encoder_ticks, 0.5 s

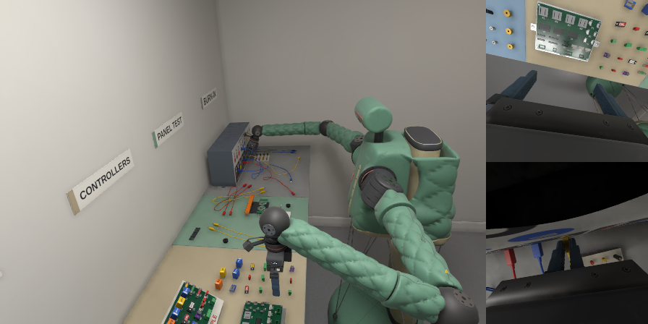R joints 72 74 -71 84 81 -66 10, 841 -711 76, 43 0 -90, 0 -100 0, 11. L joints 117 102 -93 116 -85 113 -165, 456 699 256, 0 0 -100, 0 -100 0, 110. Torso joints 573. Base. Camera 342 1438 987, 23 -89 -40, -97 -20 -10
2872,2890,1239,3002,2965,1293,2160,11,3376,3214,992,3367,1084,3337,168,110,573,0,0,2048

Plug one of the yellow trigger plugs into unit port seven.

2872,2890,1239,3003,2965,1293,2160,24,3377,3214,993,3367,1084,3337,168,110,573,0,0,2048
